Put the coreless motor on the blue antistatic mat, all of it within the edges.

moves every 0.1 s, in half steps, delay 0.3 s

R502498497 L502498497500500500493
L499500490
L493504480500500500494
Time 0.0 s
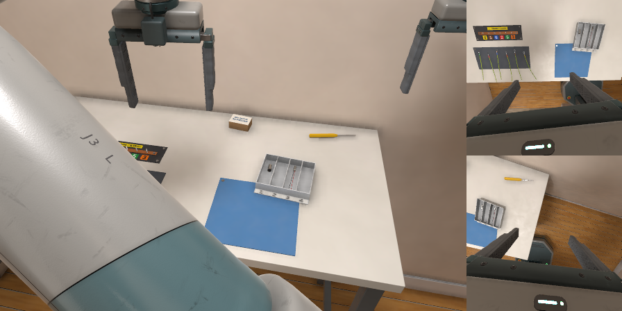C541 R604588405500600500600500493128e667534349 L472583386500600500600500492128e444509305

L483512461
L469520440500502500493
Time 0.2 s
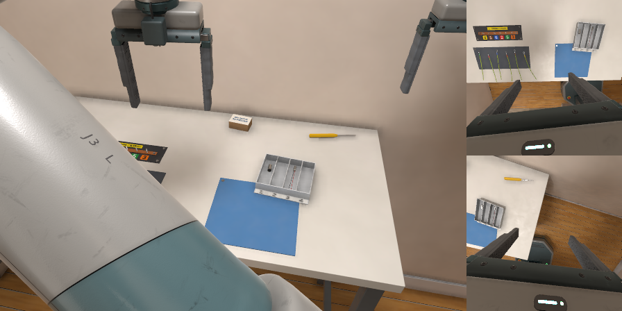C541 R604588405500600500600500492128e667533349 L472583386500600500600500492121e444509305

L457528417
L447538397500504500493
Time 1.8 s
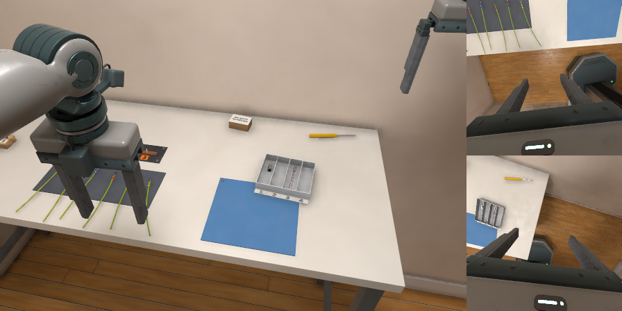C541 R604588405500600500600500492128e667534349 L452608341500600501599500486081e416545265

L581572522500508500500
R503500499 L575550535500506500500
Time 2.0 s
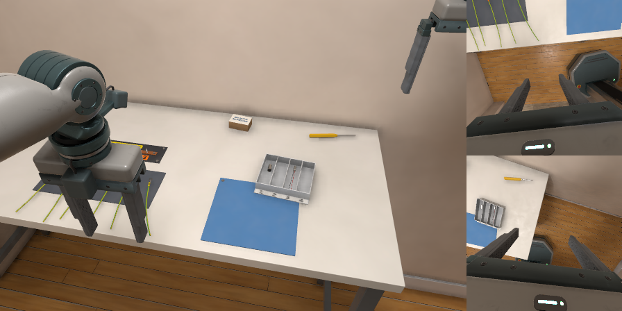C541 R604588405500600500600500492128e667534349 L453614337500600500599500485074e417541260

L562532537
L554522535501502498500e501700601
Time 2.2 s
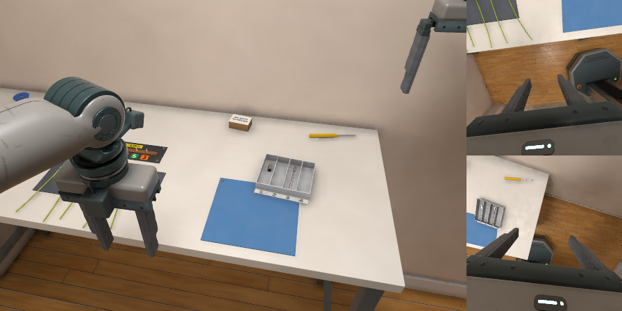C541 R604588405500600500600500493128e667534349 L459622337500600500598500482068e416544262

L555520537501502498493e521706610
L562518548e542694626
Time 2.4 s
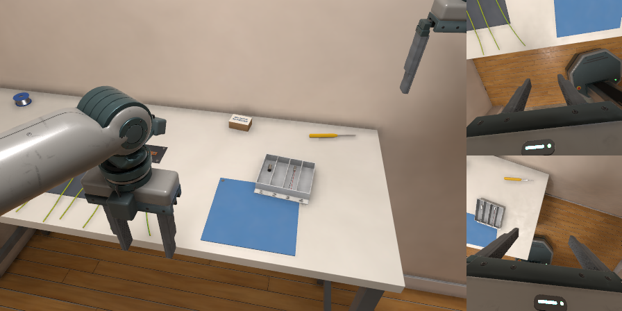C541 R604588405500600500600500493128e667534349 L464626340499600500598500480068e414554270

L574518560500504500493e559668640
R503500499 L587518574501504503500e573622653
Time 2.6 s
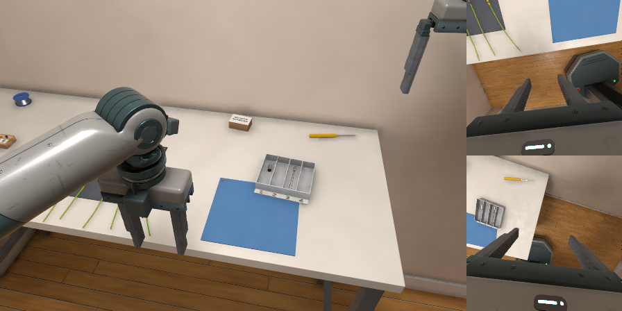C541 R604588405500600500600500493128e667534349 L468628343500600500598500480061e413569277

L598516587501506503494e576574652
L605514595e577540646
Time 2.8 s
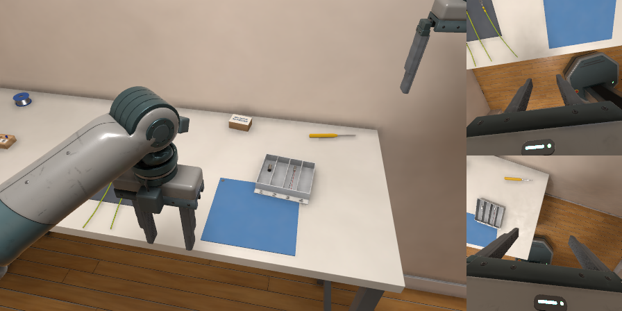C541 R604588405500600500600500493128e667534349 L473629346501600500598499480054e415584285

L607512600502506501493e576512636
L607512603e574490626
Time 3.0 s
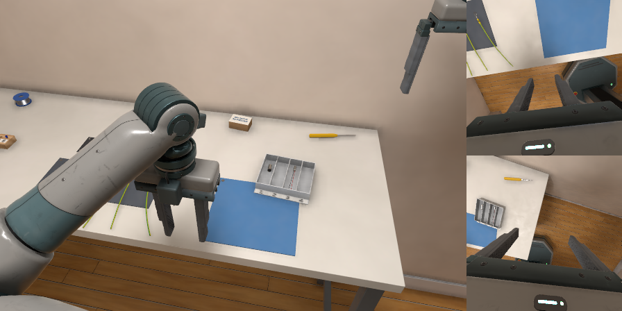C541 R604588405500600500600500492128e667534349 L480631352501600500598499478048e421596297

L607510605502504501493e572472618
L607510605502504501500e573458611
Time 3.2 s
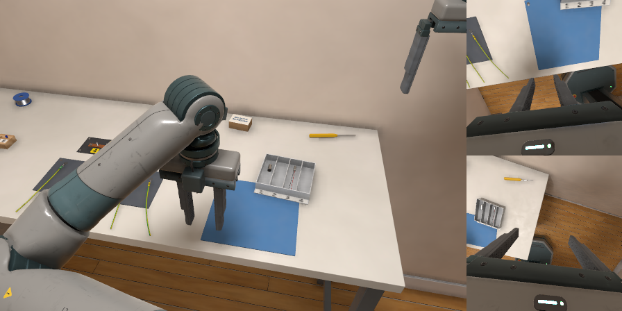C541 R604588405500600500600500492128e667534349 L488633360500600499597500477041e427600309

R502498497 L606508607503504499493e576446606
L603508607503504499500e579436601
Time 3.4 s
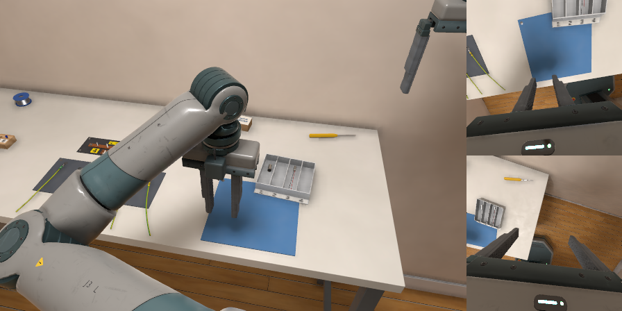C541 R604588405500600500600500492128e667534349 L496634368500600499597500476034e433600319

L603508607501504498500e579432592
L600508608503504499500e588444588
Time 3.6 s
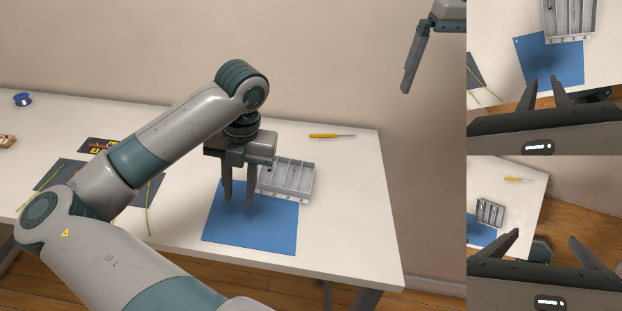C541 R604588405500600500600500492128e667533349 L505635377499600499597501475027e439597329

L600508608503504499500e601462586
L597512606503504499500
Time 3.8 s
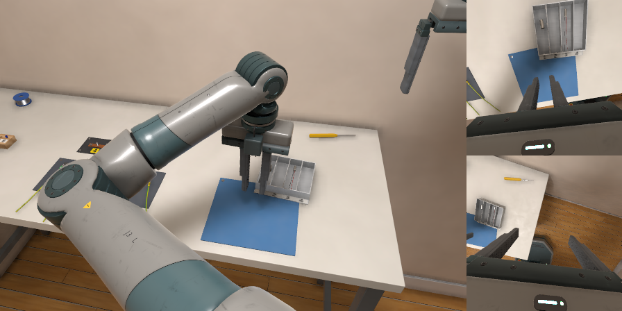C541 R604588405500600500600500492128e667533349 L513635385499600499596501473027e445592337

L592516602503504499500
L581522589504504497500
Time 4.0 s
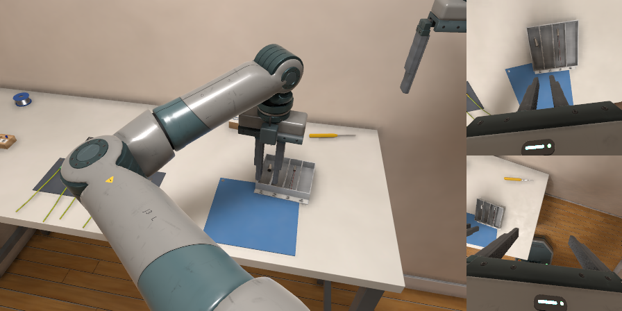C541 R604588405500600500600500492128e667533349 L521636394499600499596501472027e452587344

L565526573
L545526550
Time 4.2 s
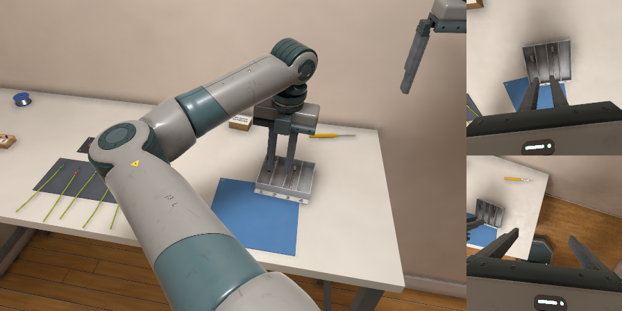C541 R604588405500600500600500493128e667534349 L528637402499600499596501471027e460585351

L526524531
L513518514501500498500
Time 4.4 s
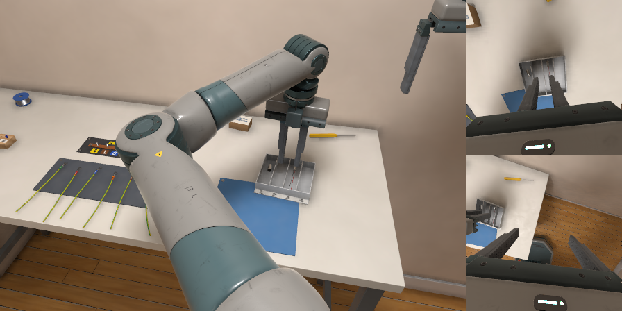C541 R604588405500600500600500493128e667534349 L535639410499600499595501470027e469585356

hold
hold
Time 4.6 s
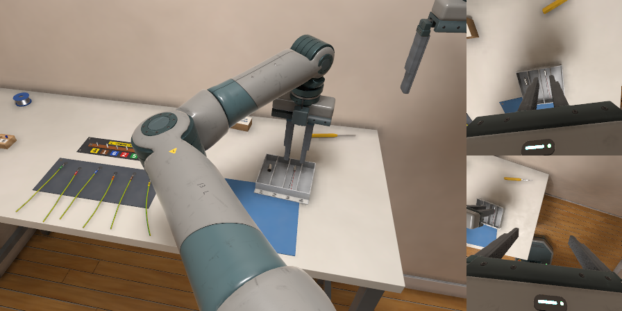C541 R604588405500600500600500493128e667534349 L538641414499600500595501470027e474586359

hold
hold
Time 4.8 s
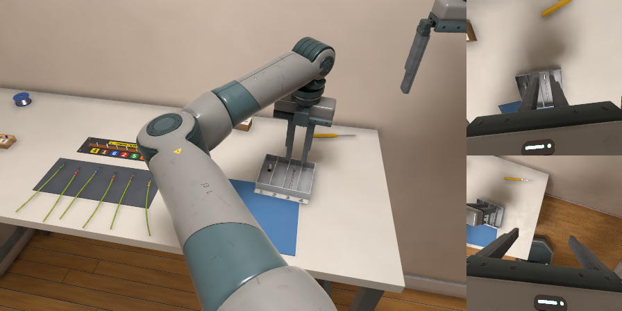C541 R604588405500600500600500492128e667534349 L539642415500600500595500470027e476586359

hold
hold
L502496497
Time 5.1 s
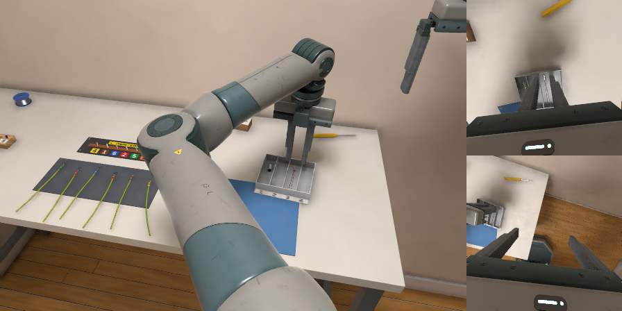C541 R604588405500600500600500492128e667534349 L539643415500600500595500470027e476587359

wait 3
L502496497500500500480
L500500496
L500504496
L499508497500498500500
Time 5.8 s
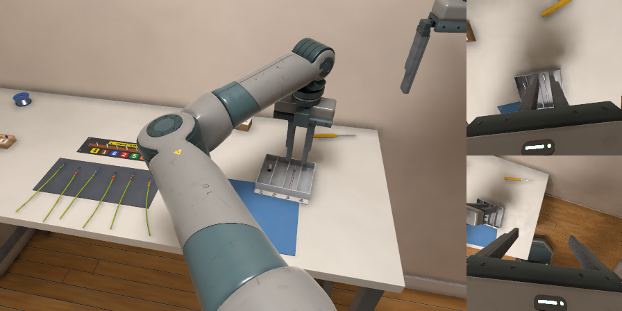C541 R604588405500600500600500493128e667534349 L539643415500600500595500470027e476587359

L499512497
L499512497
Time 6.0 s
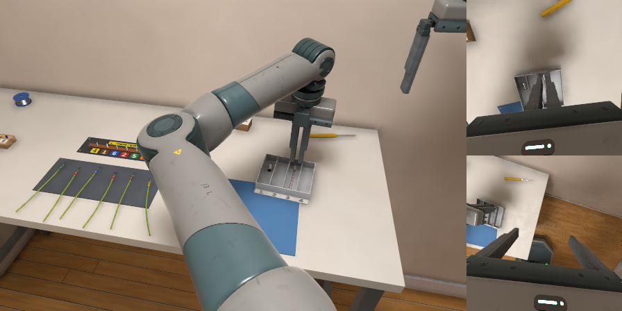C541 R604588405500600500600500493128e667534349 L539643415500600500595500470004e476587359

L501514498
L501514498
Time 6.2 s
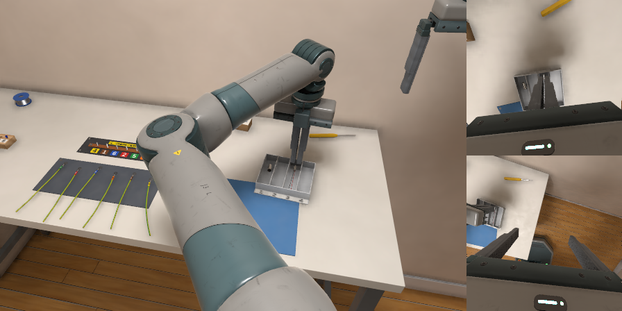C541 R604588405500600500600500493128e667534349 L539643415500600500595500470004e476587359

L501514498
L502514497
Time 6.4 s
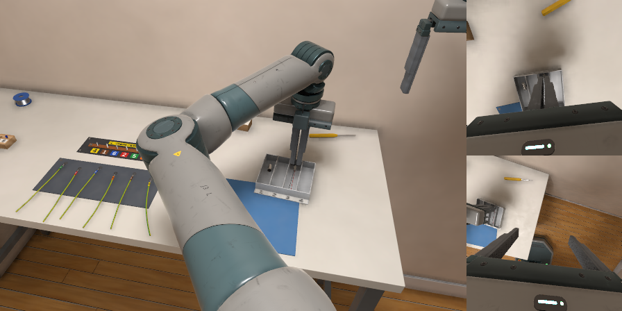C541 R604588405500600500600500493128e667534349 L539644415500600500596500471004e476588359

L502512497
L502510497
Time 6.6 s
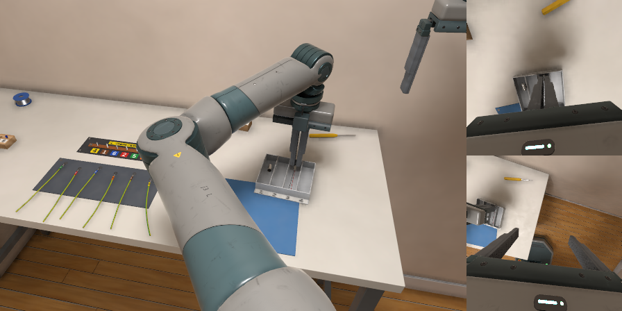C541 R604588405500600500600500493128e667534349 L539646415500600500596500471004e476589359

L501506498
hold
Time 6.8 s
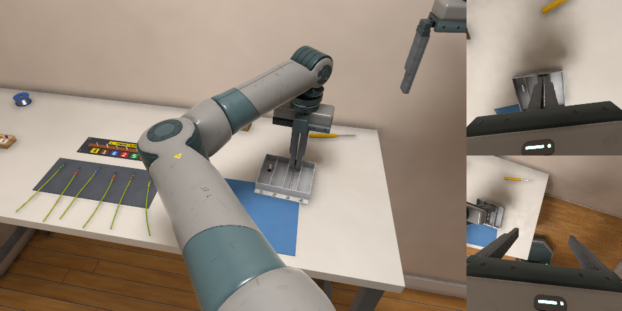C541 R604588405500600500600500493128e667534349 L539647415500600500596500471004e476589359

L501500498502500501505
hold
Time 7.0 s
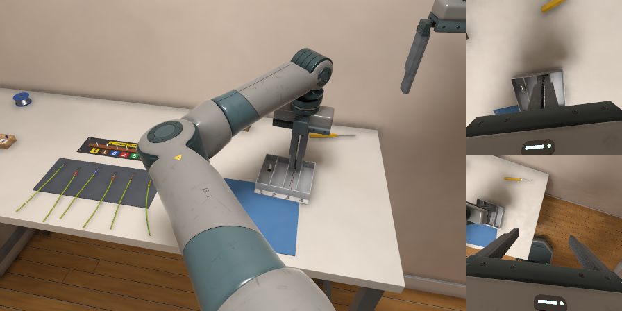C541 R604588405500600500600500493128e667534349 L539648415500600500596500471004e476590359

hold
L501500498
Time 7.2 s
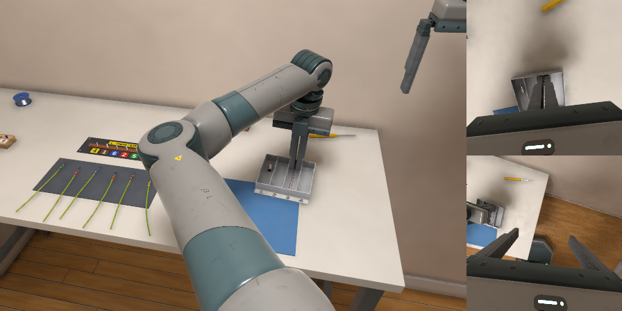C541 R604588405500600500600500492128e667534349 L539649415500600500596500471004e476590359

L501502498
L501506498
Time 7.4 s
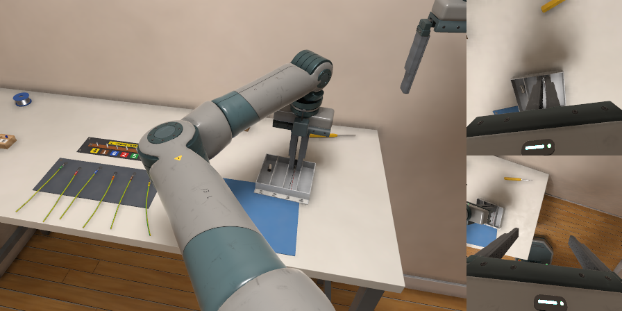C541 R604588405500600500600500492128e667534349 L539649415500600500596500471007e476590359

L501508498
L501512498
L501516498
hold
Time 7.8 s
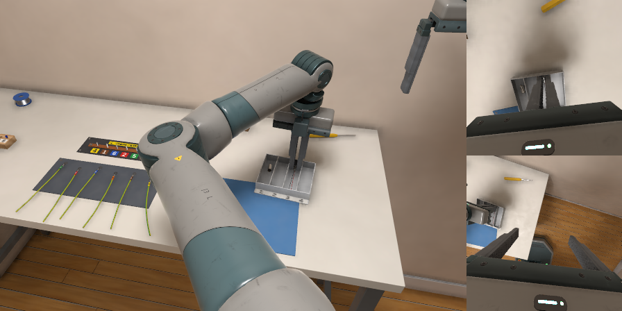C541 R604588405500600500600500492128e667534349 L539649415500600501596500471007e476590359

L499510497
hold
